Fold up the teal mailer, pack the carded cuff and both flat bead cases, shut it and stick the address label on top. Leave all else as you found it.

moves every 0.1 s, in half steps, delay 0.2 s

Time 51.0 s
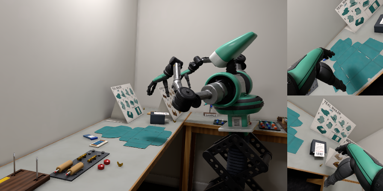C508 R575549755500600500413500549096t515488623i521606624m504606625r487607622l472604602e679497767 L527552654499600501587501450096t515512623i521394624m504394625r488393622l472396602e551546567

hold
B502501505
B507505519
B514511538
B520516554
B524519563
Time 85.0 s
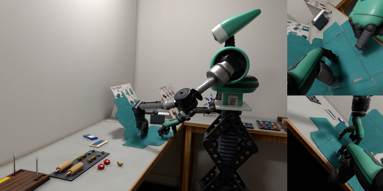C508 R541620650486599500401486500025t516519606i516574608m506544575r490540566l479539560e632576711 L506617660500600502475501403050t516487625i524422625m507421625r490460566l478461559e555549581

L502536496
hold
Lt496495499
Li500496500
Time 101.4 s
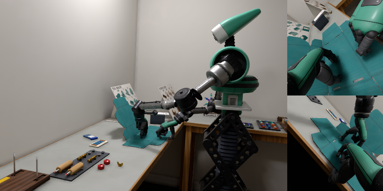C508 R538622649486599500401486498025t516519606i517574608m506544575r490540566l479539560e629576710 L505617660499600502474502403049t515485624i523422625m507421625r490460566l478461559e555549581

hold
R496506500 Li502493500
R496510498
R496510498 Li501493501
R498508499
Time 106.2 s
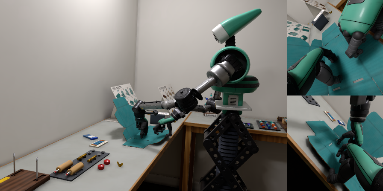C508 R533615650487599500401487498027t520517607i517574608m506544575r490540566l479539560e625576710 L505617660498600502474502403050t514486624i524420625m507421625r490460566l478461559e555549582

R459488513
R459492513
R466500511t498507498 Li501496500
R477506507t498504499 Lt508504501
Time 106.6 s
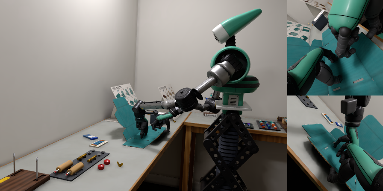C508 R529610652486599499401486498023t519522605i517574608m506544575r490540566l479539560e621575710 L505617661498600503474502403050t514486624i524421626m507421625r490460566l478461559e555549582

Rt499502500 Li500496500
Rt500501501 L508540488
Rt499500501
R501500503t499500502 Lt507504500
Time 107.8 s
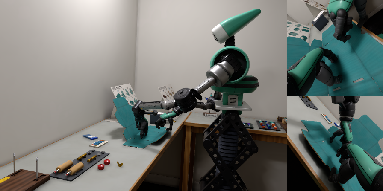C508 R539612666480598497403480486024t516521606i517574608m506544575r490540566l479539560e636571732 L505617661499600503474502404050t515486624i524420625m507421625r490460566l478461559e555549582

R516536533498490504500
R491534520
R472524514 Lt507501501
R461504513501508498500
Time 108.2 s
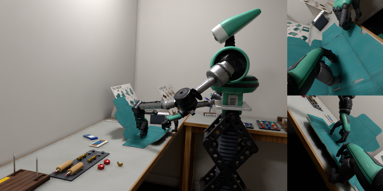C508 R546618676476597494406475476025t516519606i517574608m506544575r490540566l479539560e642566741 L505617661499600503474502403050t515486624i524420626m507421625r490460566l478461559e555549582

R460484517501518494500 Li499498500
R462472516501522494500
R460466515502516496500
R456468515501510498500
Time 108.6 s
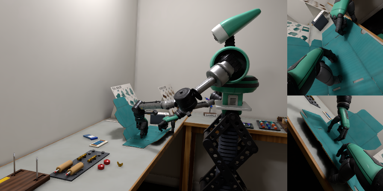C508 R539617679478597496404478483025t516519606i517574608m506544575r490540566l479539560e638568738 L505617660499600502474502404050t515486624i524420625m507421625r490460566l478461559e555549582

R451474517e459498504 Lt507501501
R446482518 Li499499501
R442492518t499502499
R443502516t499503499
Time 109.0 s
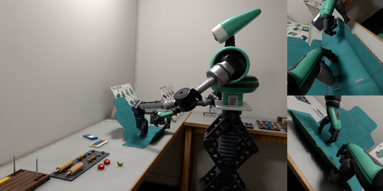C508 R531612682479598497403479489027t517518607i517574608m506544575r490540566l479539560e632568738 L505617660499600502474502403050t514486624i523420625m507421625r490460566l478461559e555549582

R447512516 Li500499500
R456518515
R463522514t498504498
R472518509 Li500500501
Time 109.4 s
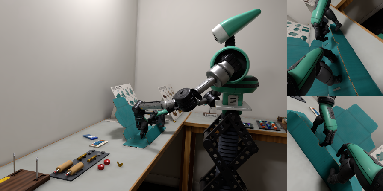C508 R522612685479598497403479489026t518518607i517574608m506544575r490540566l479539560e625568737 L505617660499600502474502403050t514486624i523420625m507421625r490460566l478461559e555549582

R482514505t497504499
Lt507500501
hold
R495504502 Li502499500
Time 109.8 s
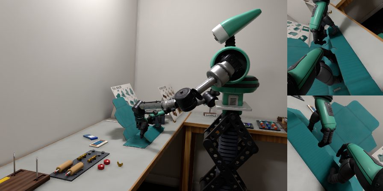C508 R519614686479598497403479489025t518519606i517574608m506544575r490540566l479539560e623568737 L505617661499600502474502403050t514486625i522421626m507421625r490460566l478461559e555549582

R508494497
R528488491
R554488482t499502500
R568494480501498498500t497494504i499506503 Lt505499500i501500500
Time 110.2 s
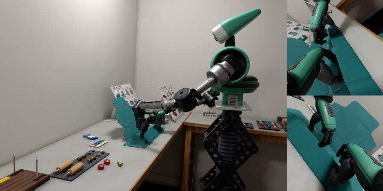C508 R521612685479598497403479489024t516520606i517574608m506544575r490540566l479539560e626568737 L505617661499600502475502403050t515486625i523421625m507421625r490460566l478461559e555549582

R570500485501496498500t494486513i498511511
R566494505502490496500t496483516i499512516e540478542 L509538489
R563476530502482495500t499488513i500507512
R557466558505476494500t505496506
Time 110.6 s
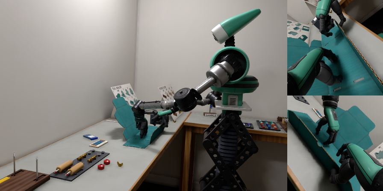C508 R534611682479598497403479488037t512512615i515584617m506544575r490540566l479539560e636567741 L505617660499600502475502403050t516486624i524420625m507421625r490460566l478461559e555549582

R548472583509476495500i500502502 Li501501501
R542484598512476497500t504500500i500502500
R536490606513476499500t500499500 Lt504499501
R531496597513478499500
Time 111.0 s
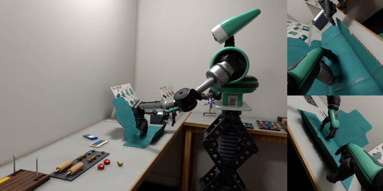C508 R546605695482598499406483472047t515505625i515590626m506544575r490540566l479539560e643550760 L505617660499600502475502403050t516486624i524420625m507421625r490460566l478461559e555549581

R527504578513482499500
R527520543512486499500
R528542506512486499500
R529554484512488499500 Lt504498500
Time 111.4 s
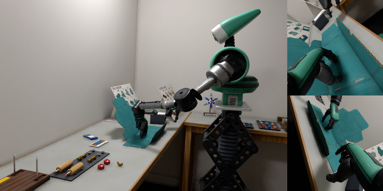C508 R553605714481598506411486457049t515503624i515590625m506544575r490540566l479539560e647532771 L505617661499600502475502403050t515486625i524421626m507421625r490460566l478461559e555549581

R523550478511490500500
R514532482506494501500
R504516491
Lt503498501i502501500
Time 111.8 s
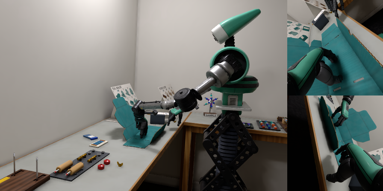C508 R559614711480597512415489449049t515503624i515590625m506544575r490540566l479539560e649537768 L505617660499600503475502403050t515486624i524420626m507421625r490460566l478461559e555549581

hold
hold
Li501502500
R496500500
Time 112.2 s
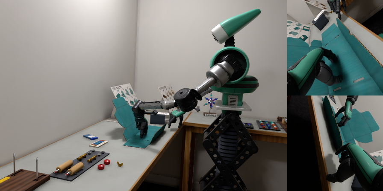C508 R560615711480597512415489449049t515503624i515590625m506544575r490540566l479539560e649537768 L505617660499600502475502403050t515486624i524420625m507421625r490460566l478461559e555549581

Li500502500
R496500500
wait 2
R484504486500498500500 Li500502500
R472508474500496500500
R461506474502496501500
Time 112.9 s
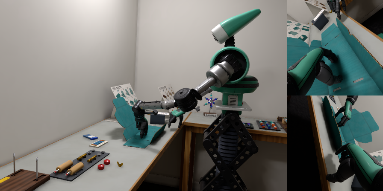C508 R559615711480597512415489449049t515503624i515590625m506544575r490540566l479539560e648538767 L505617660499600502475501403050t515486625i524420625m507421625r490460566l478461559e555549581

R455502484 Lt504497500
R447496496499498502500
R443494505495498502500
R442492503487498501500 Li499502501
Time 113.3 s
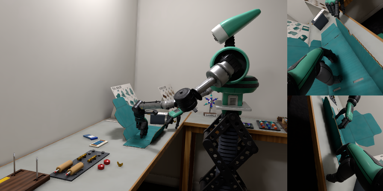C508 R552616706479597512416489447049t515503624i515590625m506544575r490540566l479539560e643545764 L505617660499600502475501403050t514486624i524420625m507421625r490460566l478461559e555549581

R443492494478498495500i499501500 Lm500499501
R448488483470496484500
R453486472465494476500
R462484463468494475500i500502500 Lt505497500i500502500
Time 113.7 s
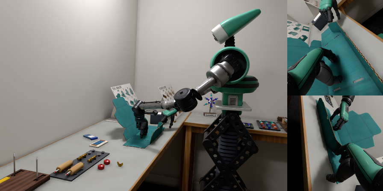C508 R541614705481598501417485446048t515503624i515589625m506544575r490540566l479539560e634545765 L505617660499600502474502403050t514486624i523421626m506421625r490460566l478461559e555549581

R477484454474496475500e449498492
R492488448480498476500i500502500 Lt505497501
R499492447486498478500i500502500
R507502455493498482500 Lm499500500
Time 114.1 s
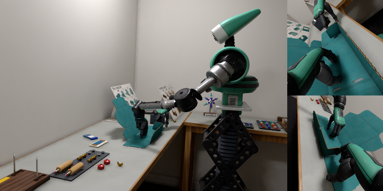C508 R536611697498598481417488446049t515503624i515590625m506544575r490540566l479539560e623544764 L505617660499600503474502403050t514486624i524420625m507421625r490460566l478461559e555549581

R508504468499500488500t500501499i500498497 Lt506496501
R497504501502500501500t501505494i501492488 Li500503500
R488502536503500512500t501511486i502488483
R491506564510502522500t501510484i502489487
